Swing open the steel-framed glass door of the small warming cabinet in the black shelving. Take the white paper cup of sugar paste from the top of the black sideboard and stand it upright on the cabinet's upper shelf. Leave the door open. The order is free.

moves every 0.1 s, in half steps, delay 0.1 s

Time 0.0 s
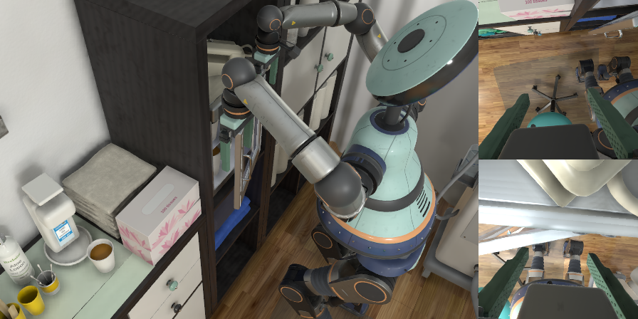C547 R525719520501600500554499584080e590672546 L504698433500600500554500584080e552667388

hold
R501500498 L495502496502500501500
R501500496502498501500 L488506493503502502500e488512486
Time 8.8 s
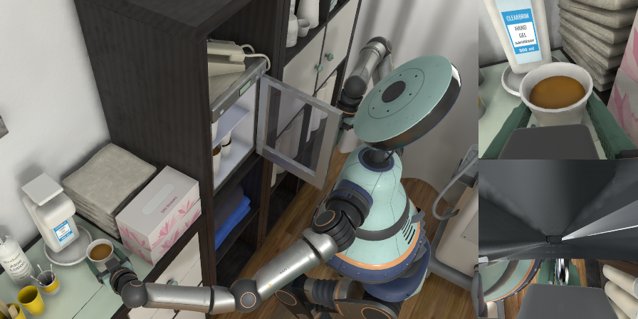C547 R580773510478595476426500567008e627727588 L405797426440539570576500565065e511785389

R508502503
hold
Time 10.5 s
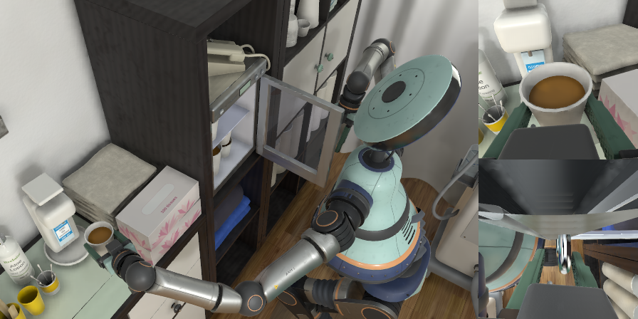C547 R583771513479595476425500566036e629729589 L413765420437539567573500569064e513775382

R524464537501506498540e523520510 L560414514500500500500
R524464534503510500540 L566418519
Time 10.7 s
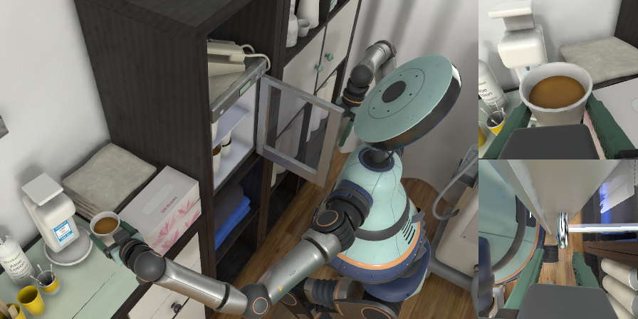C547 R586767517479595476426500567043e631732590 L419755422436539567572500569064e516772379

R517470526503510500533 L573422524
R511482519503506500500 L576430530
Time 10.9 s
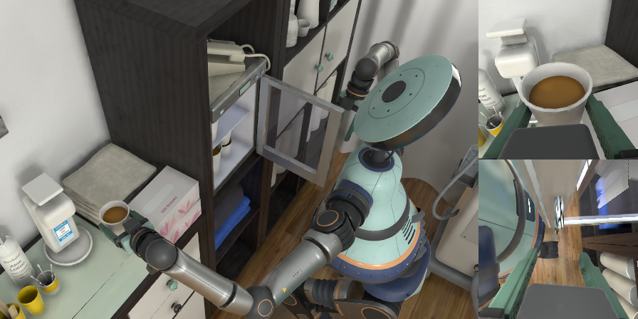C547 R588763520477595478428499570061e634733591 L426746424436539566572500569064e518769376

R505492509 L578438534500502500500
R503498502500502500500 L584442536500504500500
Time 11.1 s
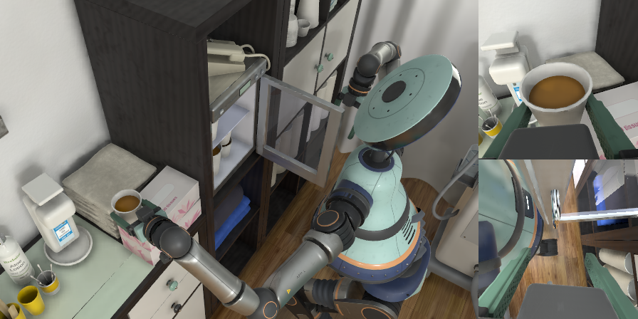C547 R589762522477595479430499571080e636733591 L437737428437539567572500569064e521766373

L586450540500506500500
L588458544500506500500
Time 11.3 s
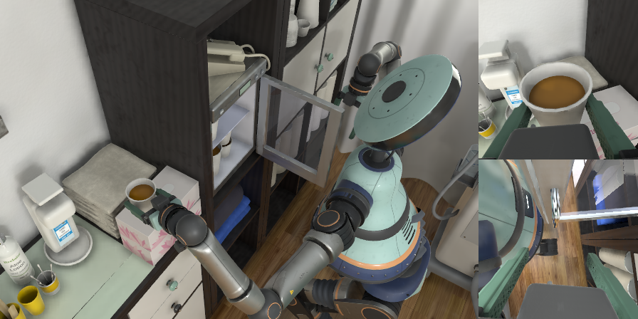C547 R589761522477595479430499572080e637733591 L444733432437539567573500568064e522765372

L591466549500506500500
L593472553502506501500
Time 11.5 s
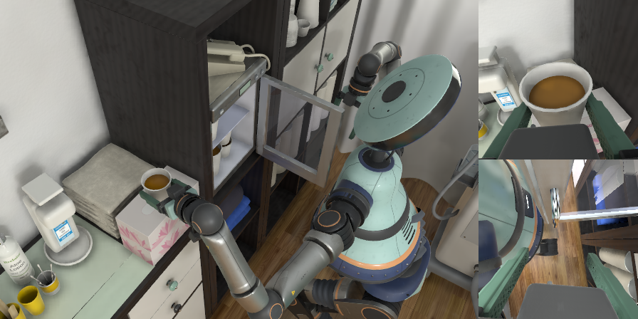C547 R589762522477595479430499572080e637733591 L454728437439540568574500567064e523764371

L590482554502508501500
L591490556500510500500
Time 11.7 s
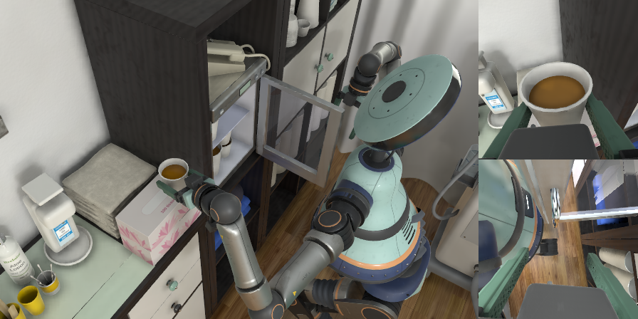C547 R589762522477595479430499572080e637733591 L464726443440539570576500565064e523763371

L588498562500510500500
L586506568500510500500
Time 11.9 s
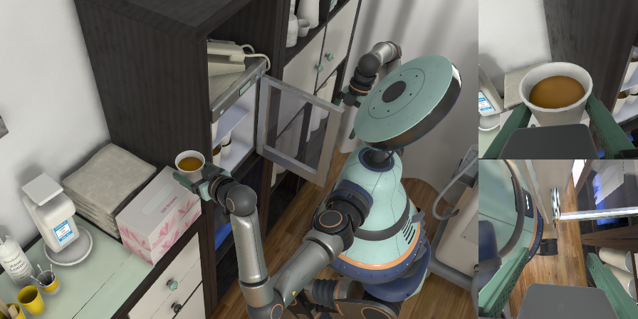C547 R589762522477595479430499572080e637733591 L474725449442539572578500562064e522763372

L582512570500510500500
L578518572500510500500
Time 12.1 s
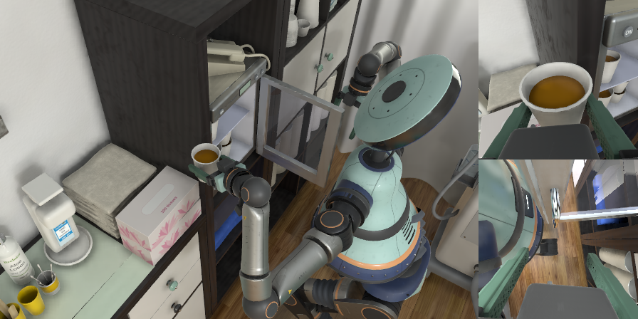C547 R589762522477595479430499572080e637733591 L483726457445539574580501560064e520763374

L573526576500512500500
L568532579500512500500
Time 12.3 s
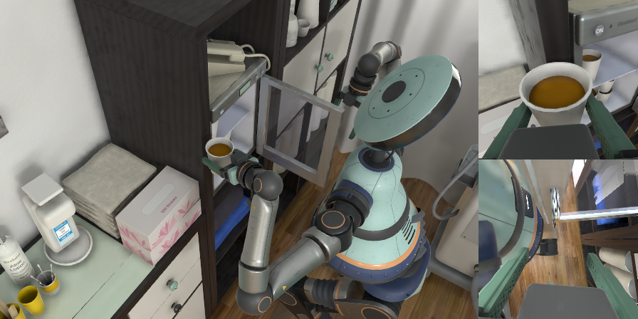C547 R589762522477595479430499572080e637733591 L492728465447539576582501557064e516763378

L559536583501512498500
L554540586501512498500
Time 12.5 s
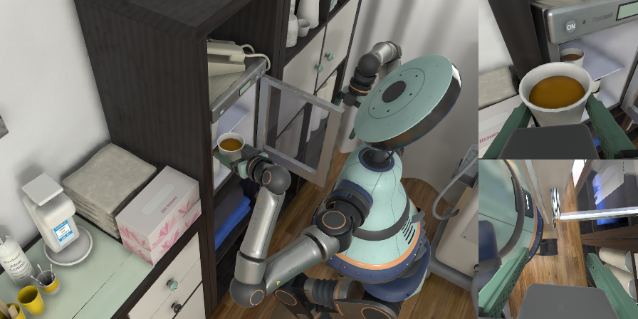C547 R589762522477595479430499572080e637733591 L499732474451539578585501553064e512763383

L544544586500512500500
L535544584500510500500
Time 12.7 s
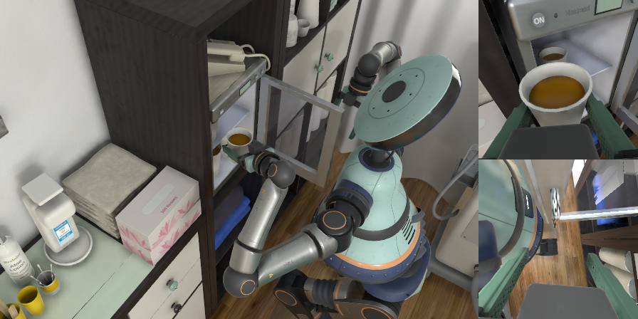C547 R589762522477595479430499572080e637733591 L504737483454539580587500550064e508763389

L524538575500508500500
L516530564500508500500
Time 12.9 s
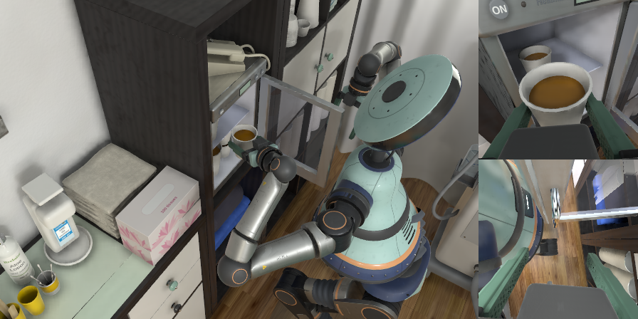C547 R589762522477595479430499572080e637733591 L508742493457539581588500547064e504764397

L509522543
L504512524500504500500
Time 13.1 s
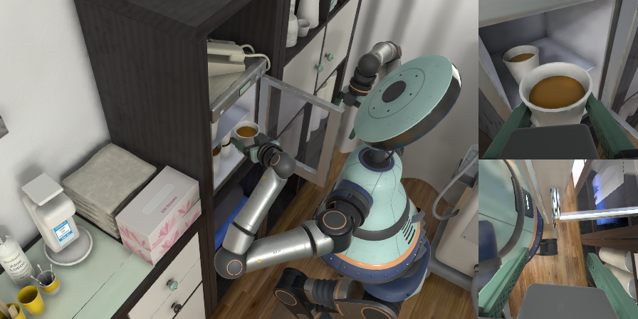C547 R589762522477595479430499572080e637733591 L509745499459539582590500544064e502765403

L503504510
hold
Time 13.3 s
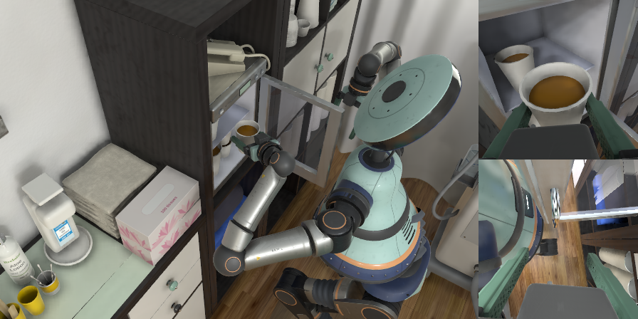C547 R589762522477595479430499572080e637733591 L510746501460539583590501543064e501766405

hold
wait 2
L500498510501498498500
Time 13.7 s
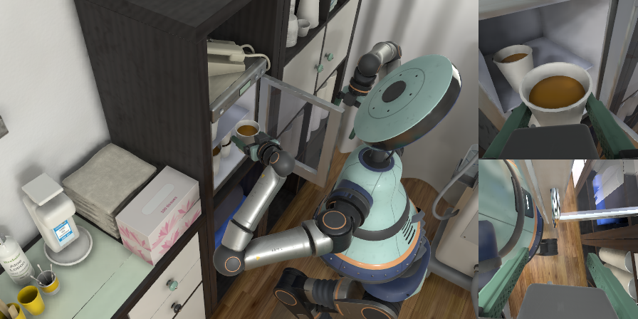C547 R589762522477595479430499572080e637733591 L510746501460539583590501543064e501766406

L499500524
R500500500 L495500545500496500500
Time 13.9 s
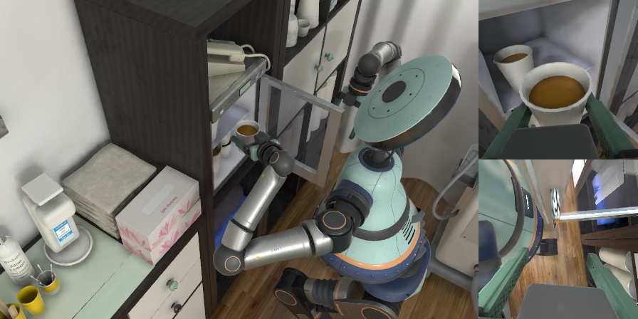C547 R589762522477595479430499572080e637733591 L510746502460539583590500544064e500766407

L490500561500494500500
L485500577502492501500
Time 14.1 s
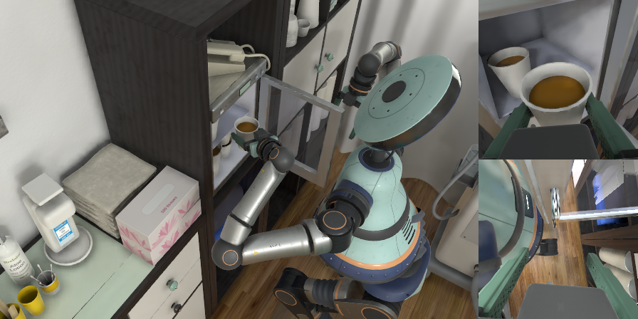C547 R589762522477595479430499572080e637733591 L509747506459539582589500545064e499766412

L478502582502490501500
L471502582501488498500
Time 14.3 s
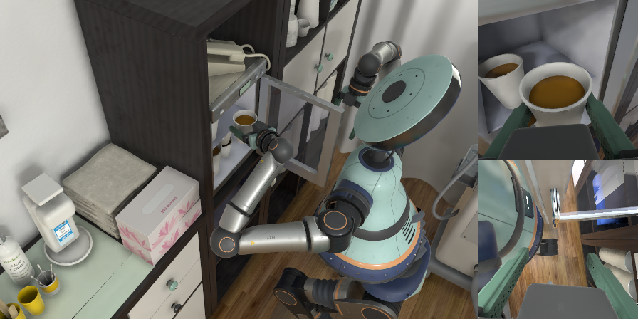C547 R589762522477595479430499572080e636733591 L507747515456539581588500548064e498765420

L467500581501486498500
L461500579500484500500
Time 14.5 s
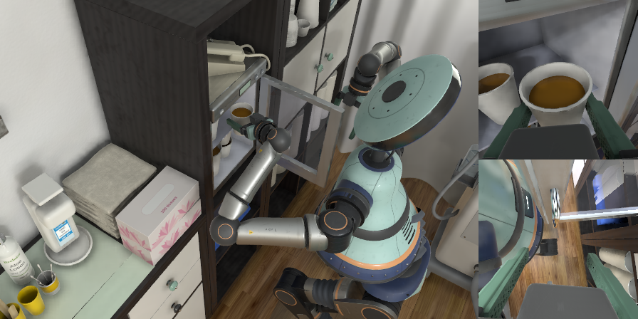C547 R589762522477595479430499572080e636733591 L504747524453539579586500551064e498764429

L458502572502484501500
L460502557502486501500
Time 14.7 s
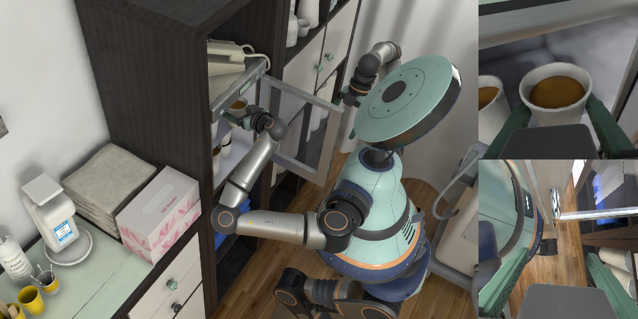C547 R589762522477595479430499572080e636733591 L500748533448540576582500557064e498763437

L464502545500488500500e508488535
L474504533500490500500
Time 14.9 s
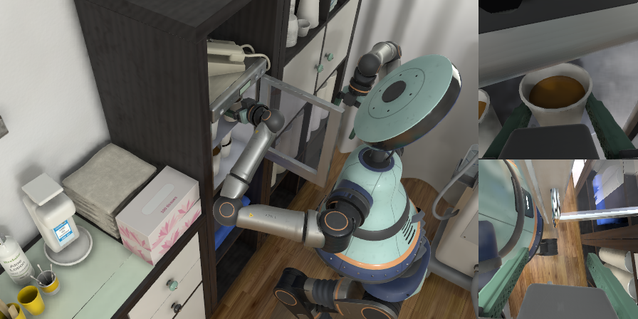C547 R589762522477595479430499572080e636733591 L495748539444539573579500561064e500762443

L480506522502494501500
L486510514503496500500
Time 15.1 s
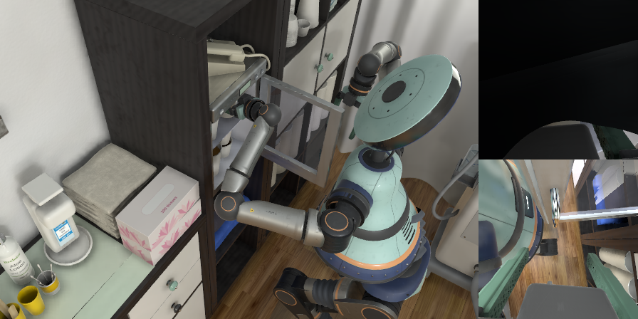C547 R589762522477595479430499572080e636733591 L492749543441539570577500564064e500761446

L492512507
L498512503
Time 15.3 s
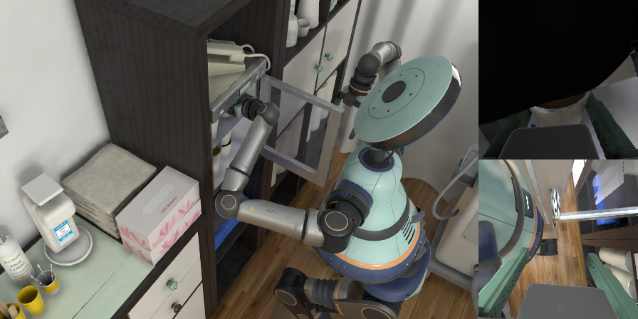C547 R589762522477595479430499572080e636733591 L490750545440539570575499566064e501762447

L500510500
L500506500
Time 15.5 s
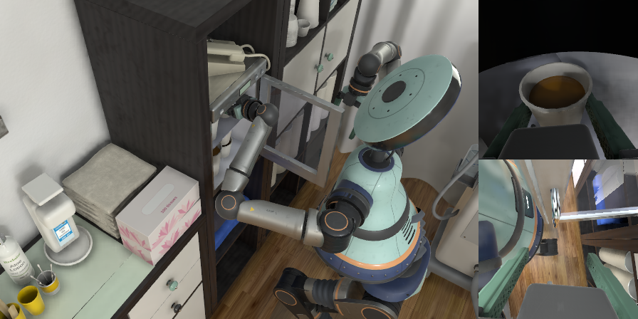C547 R589762522477595479430499572080e636733591 L490752546440539570575499566064e501763447

hold
L500504500498500499500
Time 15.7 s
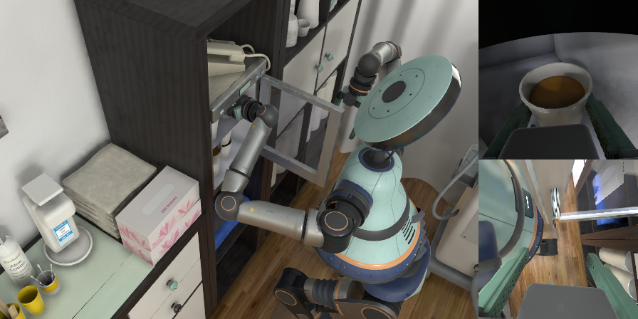C547 R589761522477595479430499572080e636733591 L490752545439538570575500566064e500763447

hold
L500504500498500499516
hold
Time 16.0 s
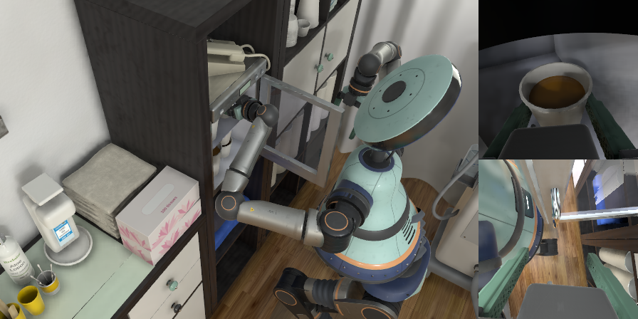C547 R589762522477595479430499572080e636733591 L490752546439538570575500566064e501763447

L500502500
L500498500
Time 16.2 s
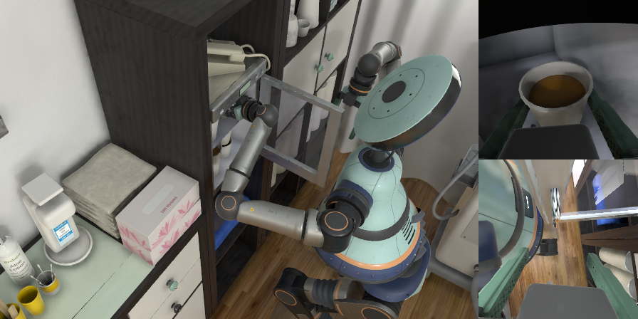C547 R589762522477595479430499572080e636733591 L490752546440539569575500566079e501763447

L501496498
L506496492
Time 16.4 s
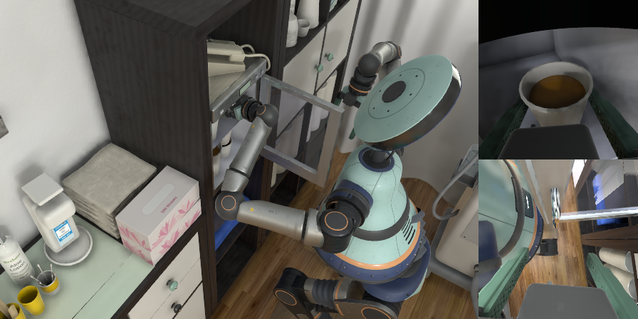C547 R589762522477595479430499572080e636733591 L490752545440539569575500566080e501763447

L514498486
L525500471
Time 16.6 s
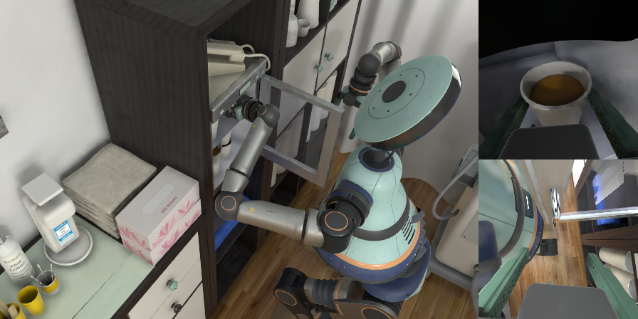C547 R589762522477595479430499572080e636733591 L492751544440539569575500566080e500763446

L534500458
L538498446500502500500
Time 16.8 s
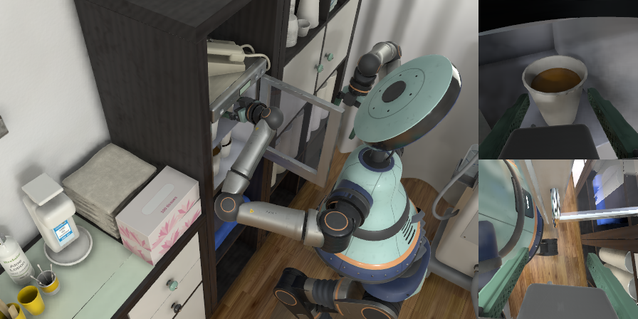C547 R589762522477595479430499572080e636733591 L495751539440539570575500566080e500763444

L543498437500508500500
L540496424500516500500e491502431
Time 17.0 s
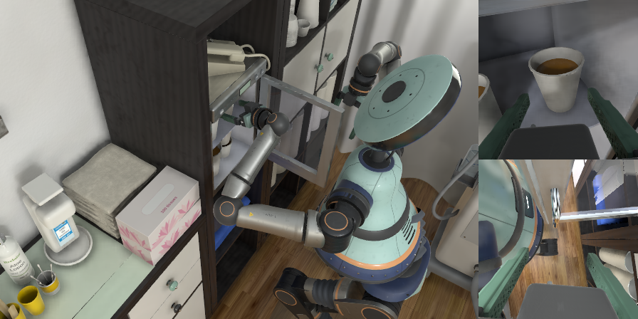C547 R589762522477595479430499572080e636733591 L499751535441539571577500564080e499763443

L534494415498522499500
L529492421497524500500
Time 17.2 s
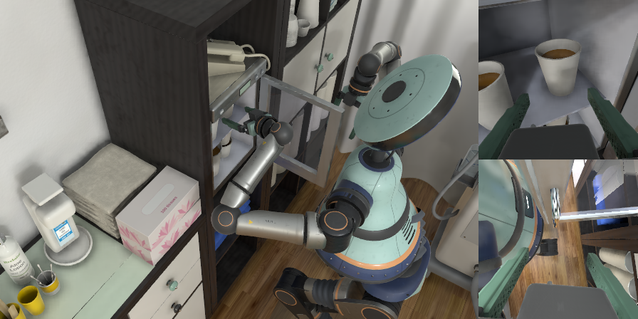C547 R589762522477595479430499572080e636733591 L503751526446539574581500559080e498764436

L525494436497522500500
L516496457498514499500
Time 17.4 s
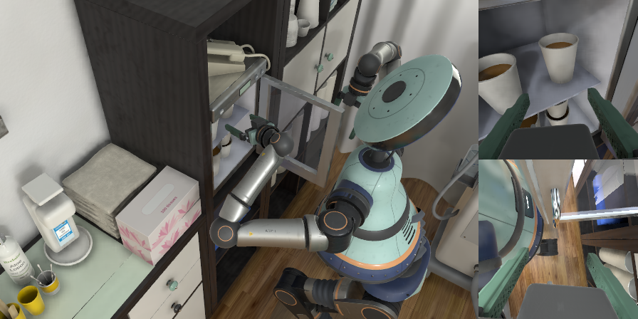C547 R589762522477595479430499572080e637733591 L506750518452539579586500552080e498765426

L510498475498508499500
L506500489
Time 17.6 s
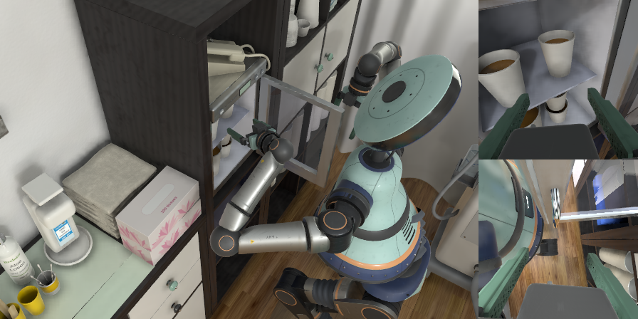C547 R589762522477595479430499572080e637733591 L508749513456540581588500548080e498766419

hold
hold
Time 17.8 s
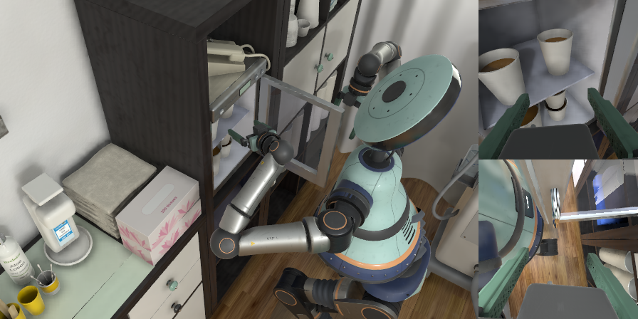C547 R589762522477595479430499572080e636733591 L509749513457540581588500547080e498766418

hold
hold
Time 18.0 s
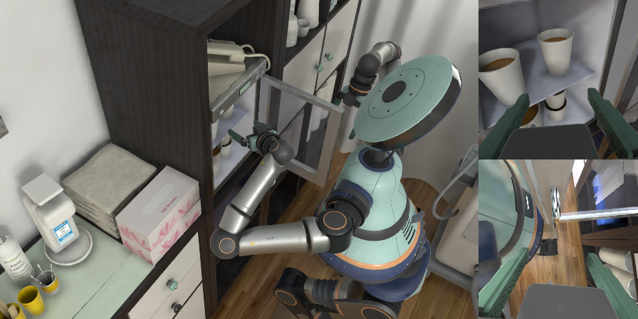C547 R589762522477595479430499572080e636733591 L508749513457540581588500547080e498766418

hold
hold
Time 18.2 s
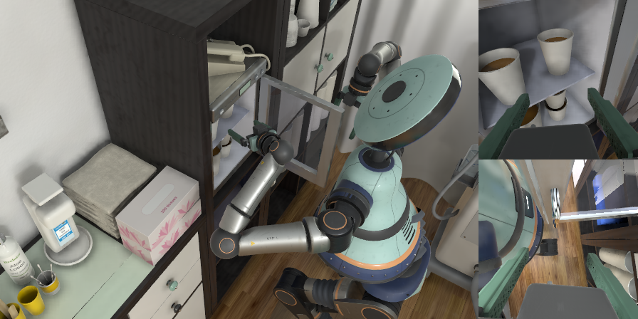C547 R589762522477595479430499572080e636733591 L508749513457540581588500547080e498766418

hold
hold
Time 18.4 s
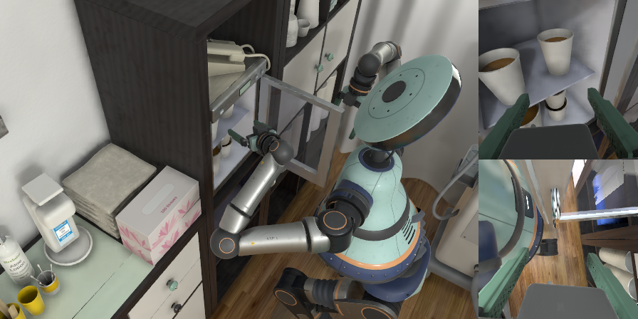C547 R589762522477595479430499572080e636733591 L508749513457540581588500547080e498766418

hold
hold
